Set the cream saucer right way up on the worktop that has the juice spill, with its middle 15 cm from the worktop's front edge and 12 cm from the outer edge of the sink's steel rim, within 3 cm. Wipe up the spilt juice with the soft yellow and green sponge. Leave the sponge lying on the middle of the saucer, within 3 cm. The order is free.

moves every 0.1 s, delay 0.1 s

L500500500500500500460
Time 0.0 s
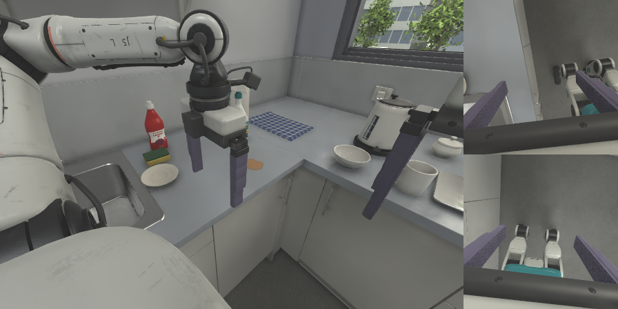C533 R560547279500600500566500425128e593492212 L494567326500600500566500425128e419504326

L497502504501499502460
L493506510504498504460
L487512517507497508460
L482516524509496511460
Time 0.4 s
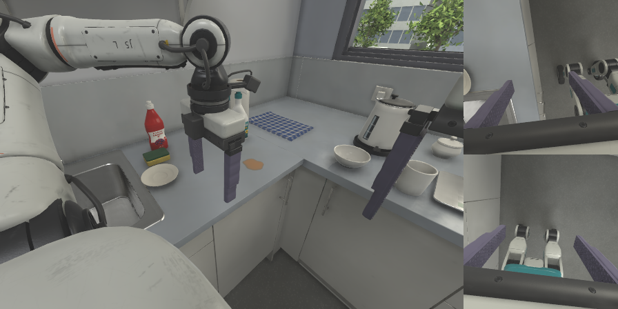C533 R560547279500600500566500425128e593492212 L491570330493600505568508427084e420503326

L480517528510495512460
L479518529511495513460
L478518530512495514500
L478518529512495513500
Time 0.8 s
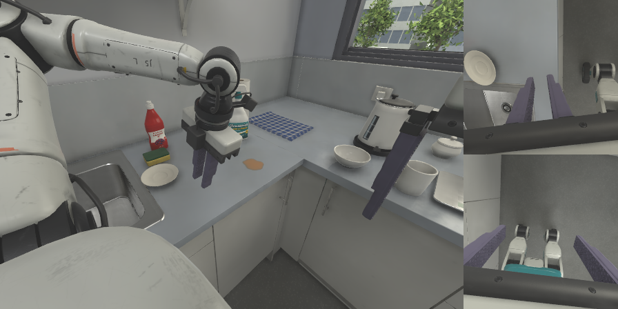C533 R560547279500600500566500425128e593492212 L481578343473594519569533435024e426498327

L478517529511495513500
L478517529511495513500
L479517529512495513500
L479516528512495513500
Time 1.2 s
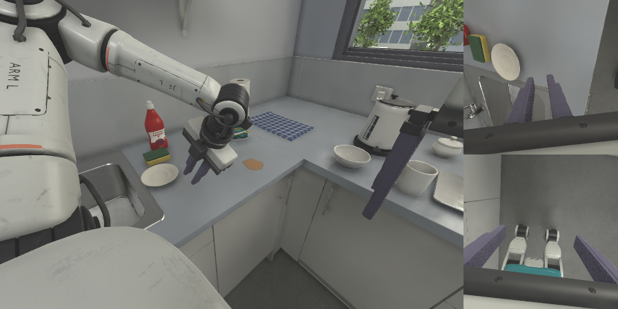C533 R560547279500600500566500425128e593492212 L471585355452582531564556448024e437495330

L479516528512495513500
L479516528512495513500
L480515527511495513500e529515515
L482514525510495512500e522522516
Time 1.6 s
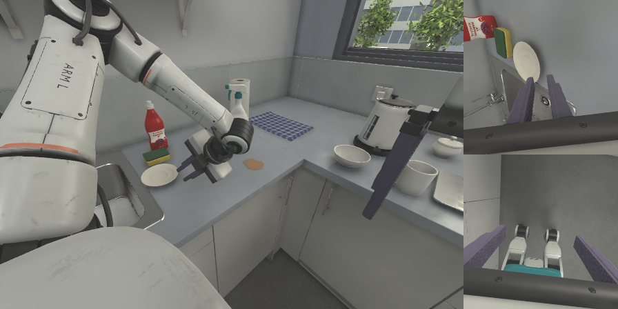C533 R560547279500600500566500425128e593492212 L462592368434564539554577464024e451498336

L485512520508496509500e517519512
L489508514506498506500e514512507
L494504508504499504500
L498501503
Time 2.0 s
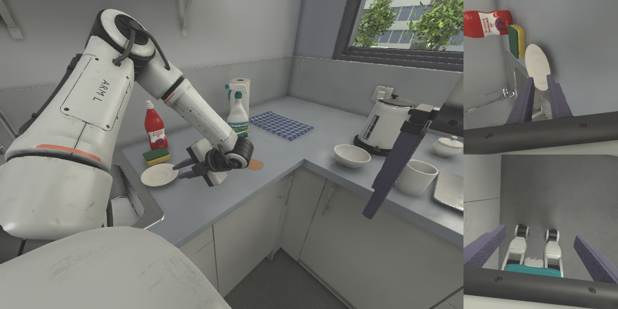C533 R560547279500600500566500425128e593492212 L457596374426553541546585474024e458504339

hold
hold
L499501500
L495509502
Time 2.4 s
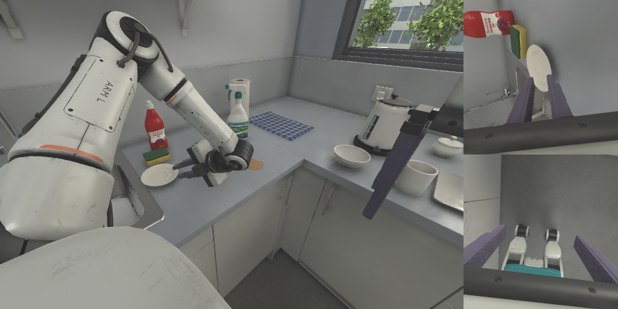C533 R560547279500600500566500425128e593492212 L457596374426553541546585475024e458504339

L491517504
L488522506
L486522506
L485516507
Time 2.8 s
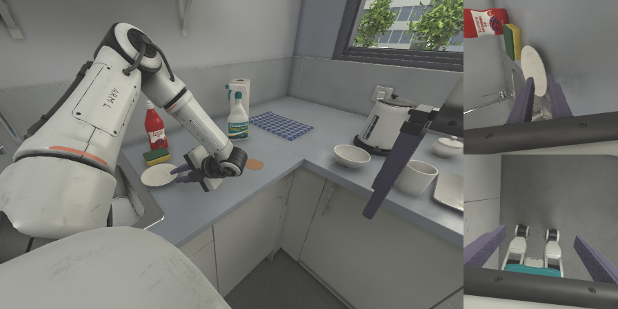C533 R560547279500600500566500425128e593492212 L452605376425552541546585475024e458509342

L486508507
L488503506
L491501505
L495500503
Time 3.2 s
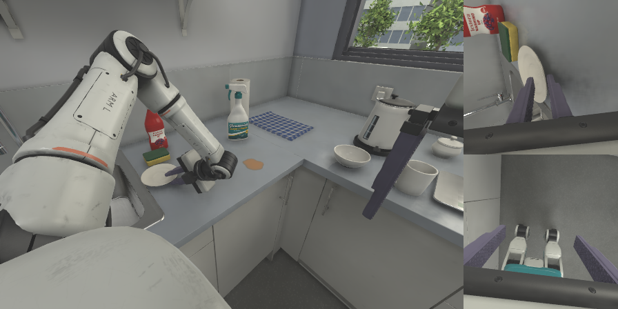C533 R560547279500600500566500425128e593492212 L446607379426553541546585475024e454510342

hold
hold
L500500500500500500476
hold
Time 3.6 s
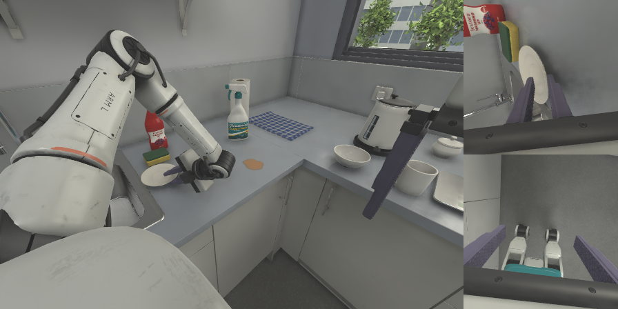C533 R560547279500600500566500425128e593492212 L446607379426553541546585475024e454510342

hold
hold
hold
hold
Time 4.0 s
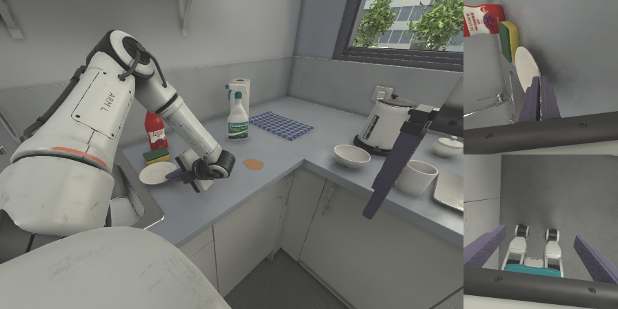C533 R560547279500600500566500425128e593492212 L446607379426553541546585474003e454510342

L500498500
L500492500
L500486500
L500480500
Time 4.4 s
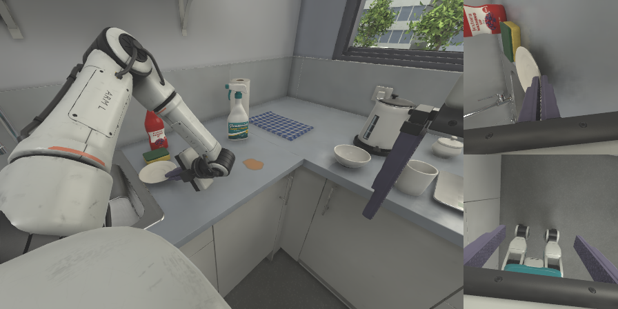C533 R560547279500600500566500425128e593492212 L446604379426553541547585474003e452508341

L500478500
L500481500
L500486500
L500493500e496499499
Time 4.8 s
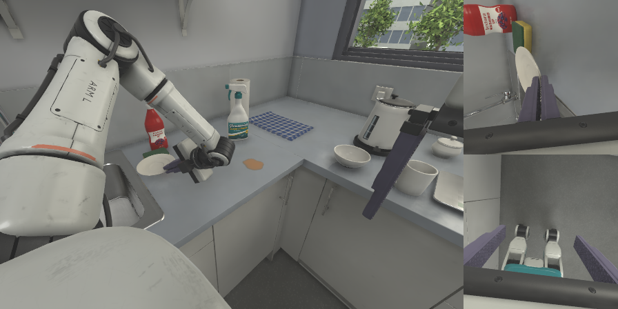C533 R560547279500600500566500425128e593492212 L446597380426553541547585474003e449504338

hold
hold
L509500495500504501500
L519499488500508500500
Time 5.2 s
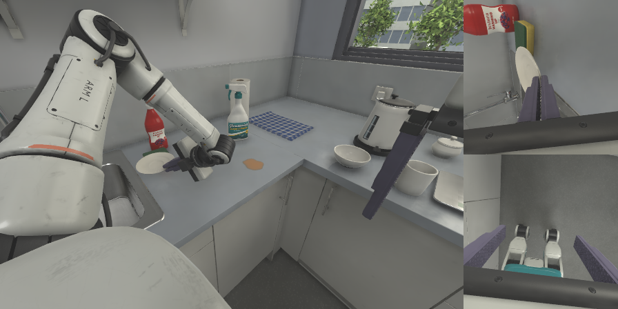C533 R560547279500600500566500425128e593492212 L447596379427553543546585473003e449503338

L530499481500512500500
L539500476500515500500
L543501473500517501500e520504505
L543502473500517500500e522508505
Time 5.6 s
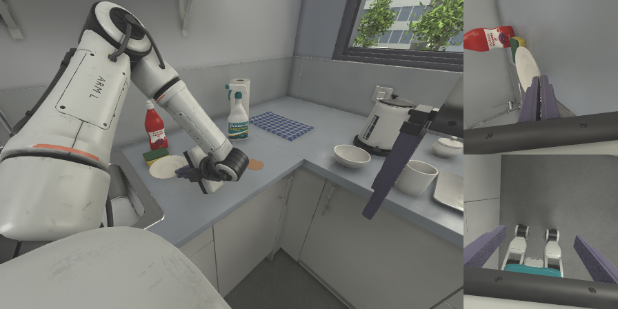C533 R560547279500600500566500425128e592492212 L463596369438552558538585464003e458503339

L537509477500515500500e529507504
L529517482500512500500e530514505
L517523490e517523509
L505524497e509523509
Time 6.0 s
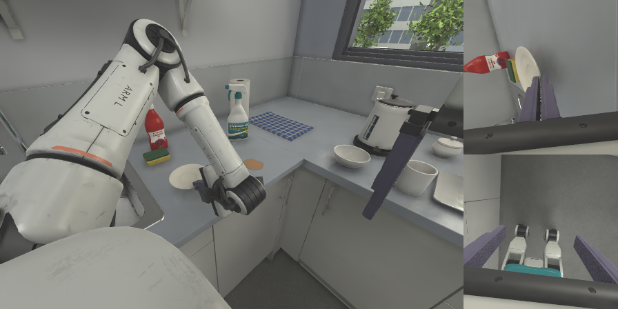C533 R560547279500600500566500425128e592492212 L476602361448552568532585458003e469509341

L500519500
L500512500500501500500
L500506500
hold
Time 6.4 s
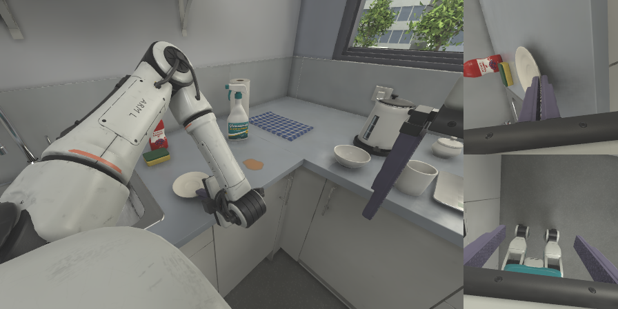C533 R560547279500600500566500425128e593492212 L476608361449553568532585458003e472514343

hold
hold
L500500500500500500511
hold
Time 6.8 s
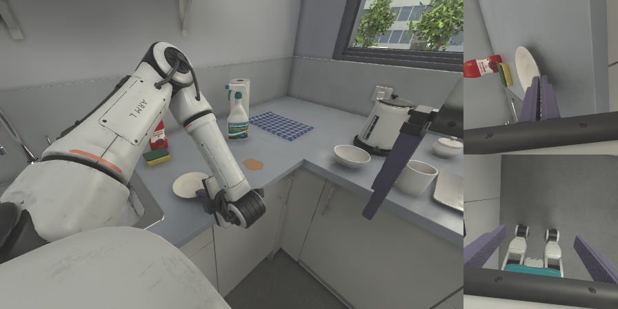C533 R560547279500600500566500425128e593492212 L476609361449553568532585457003e472514343

hold
hold
L501499499
L505495493
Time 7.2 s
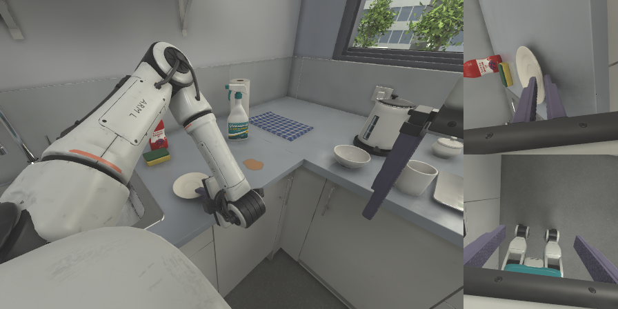C533 R560547279500600500566500425128e593492212 L476608361449553568532585458014e472514343

L509488487
L510478486
L508471489
L505473493
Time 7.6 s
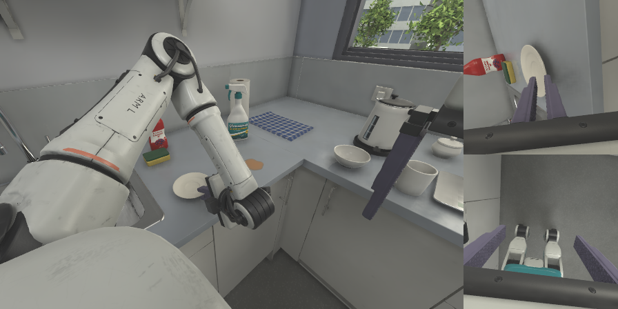C533 R560547279500600500566500425128e593492212 L480600356449553568532585457014e473508340

L503479496
L501489499e494496499
L500497500
L500500500
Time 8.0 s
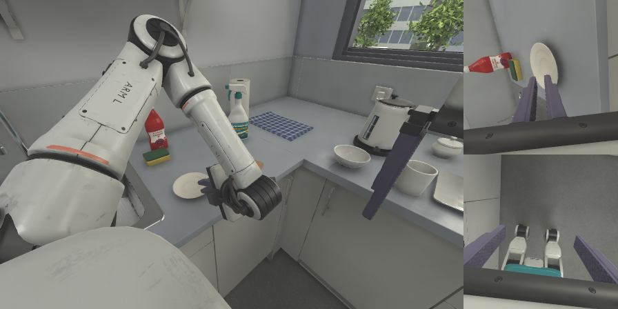C533 R560547279500600500566500425128e593492212 L481594355449553568532585457014e471505339

hold
L500499501500499500540
L496498504500497498540
L492495508501495495540
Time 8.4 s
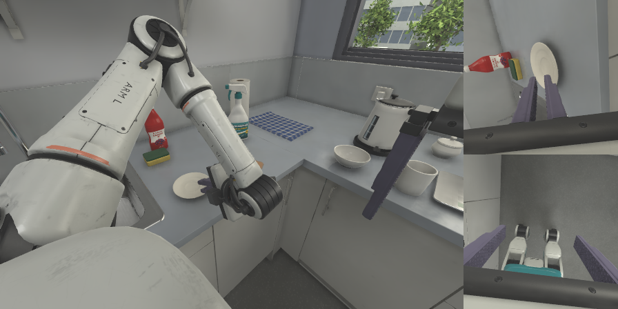C533 R560547279500600500566500425128e593492212 L480593356448554567534584458014e469505339

L487492512502492492540
L484490514501489490540
L482490516501487489540
L482490517502487489540e461493492
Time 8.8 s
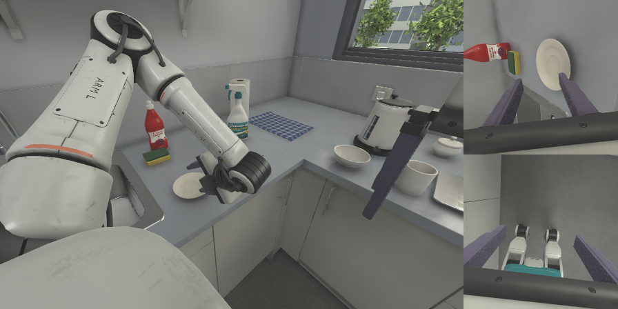C533 R560547279500600500566500425128e593492212 L473589362447560559551579466087e452504339

L482489517502487489531e463494490
L482488517502487489500e464495489
L481489517502487489500e467496488
L482488517502487489500e467502488
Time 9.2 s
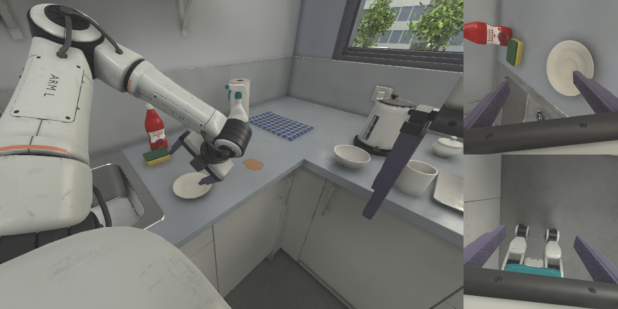C533 R560547279500600500566500425128e593492212 L465585369447568550570569480118e436501333

L483488517502487489500
L482489518502487489500
L481491518502486489500
L482492518502487489500
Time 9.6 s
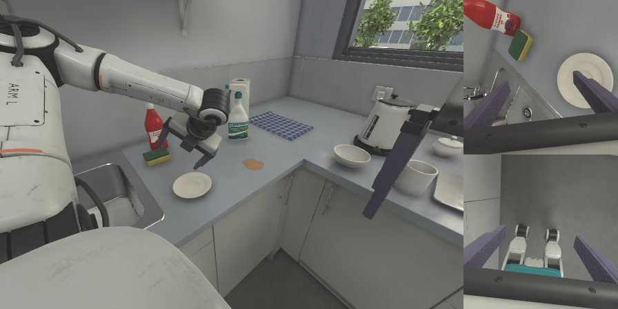C533 R560547279500600500566500425128e593492212 L457580377451576542583555497118e422507329

L482493518502487489500
L481494519502487490500
L481496520502487490500
L481498521502487489500
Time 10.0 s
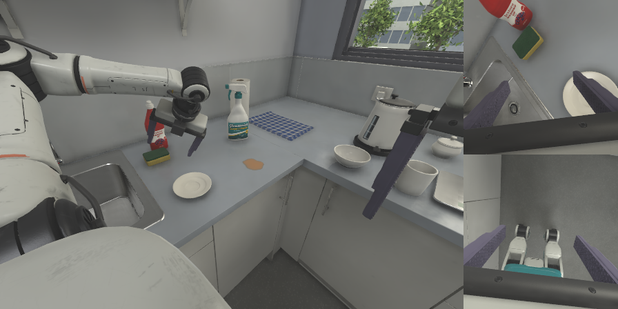C533 R560547279500600500566500425128e593492212 L449578385457583534590540516118e413512325

L480500521502487489500
L479503522502487489500
L478508523502487489500
L478512525502487489500
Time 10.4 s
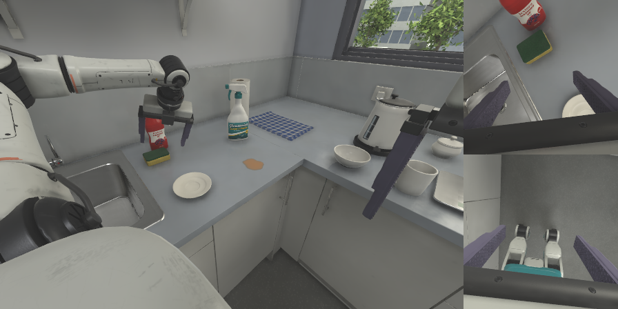C533 R560547279500600500566500425128e593492212 L440579395466590529591523535118e409514323

L476518527502487489500
L475522528502487489500
L476523526502488490500
L478521524502489491500
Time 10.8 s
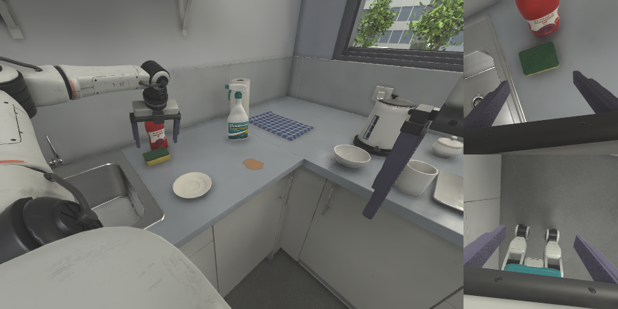C533 R560547279500600500566500425128e593492212 L429588406476594525584508553118e408520324

L484517519502492493500
L489511513502495495500
L495504506501497498500
hold
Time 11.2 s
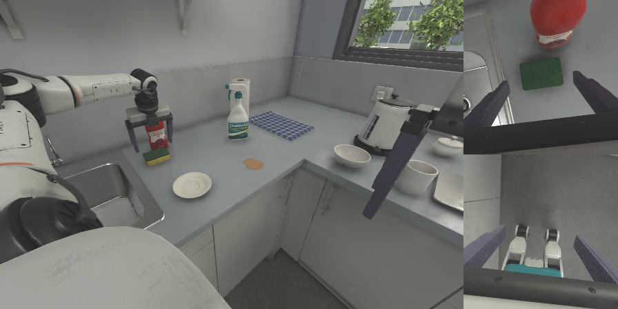C533 R560547279500600500566500425128e593492212 L424593412482595524580500561118e409524326

hold
L499510502
L497520504
L497527506
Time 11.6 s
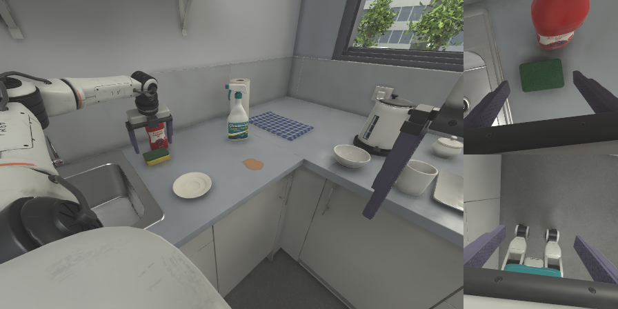C533 R560547279500600500566500425128e593492212 L423597413481595524579500561118e409525327

L497528506
L497525505
L498518504
L499509502
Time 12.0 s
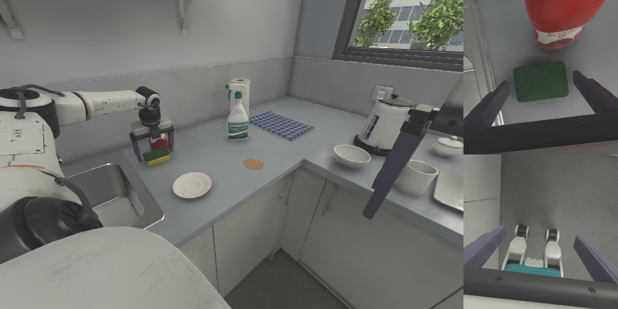C533 R560547279500600500566500425128e593492212 L422608415481595524579500561118e411530329

L500503501
hold
hold
L500500500500500500460
